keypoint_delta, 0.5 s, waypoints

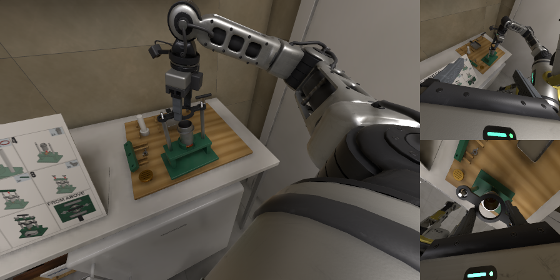R -79 239 389, -15 99 4, 24 -1 97, 65. L -371 -87 9, 45 49 75, 86 0 -51, 110. Base. Head -42 43. Camera 470, 0 68 73, 100 0 0

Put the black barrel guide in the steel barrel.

R500513500502500509498500490 B500500500
